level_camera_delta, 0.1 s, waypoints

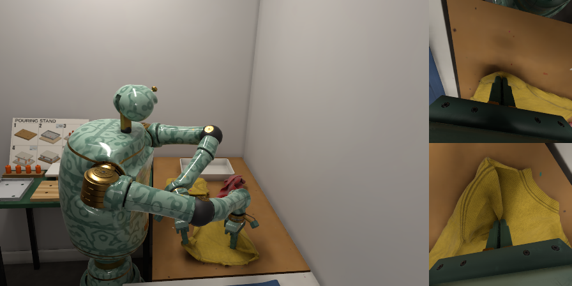R 135 860 1165, -2 100 -5, -43 -6 -90, 3. L -59 809 1111, 19 98 3, -14 0 99, 2. Base. Camera 878, 2 34 94, 100 -7 0

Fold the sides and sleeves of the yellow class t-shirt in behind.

R498494500501500499502 L501500499500500500498 B500500499
